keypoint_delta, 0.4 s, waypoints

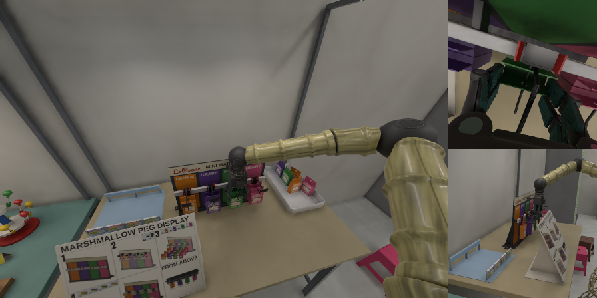R 61 594 493, 0 100 -1, 97 0 23, 69. Base. Camera 760, 0 55 84, 100 0 0

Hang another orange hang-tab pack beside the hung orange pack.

R500499500487500497514500503 B500500500
